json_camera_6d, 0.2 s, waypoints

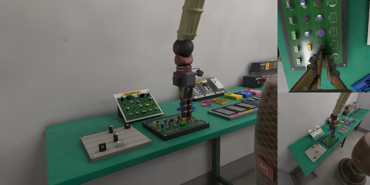R 201 88 840, 7 98 20, -41 -15 90, 9. Base. Camera 1111, -7 -98 -20
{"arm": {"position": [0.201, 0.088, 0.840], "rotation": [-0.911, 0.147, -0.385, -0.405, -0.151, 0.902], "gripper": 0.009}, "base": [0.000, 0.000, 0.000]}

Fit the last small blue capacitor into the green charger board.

{"arm": {"position": [0.201, 0.090, 0.840], "rotation": [-0.915, 0.145, -0.376, -0.397, -0.153, 0.905], "gripper": 0.015}, "base": [0.000, 0.000, 0.000]}
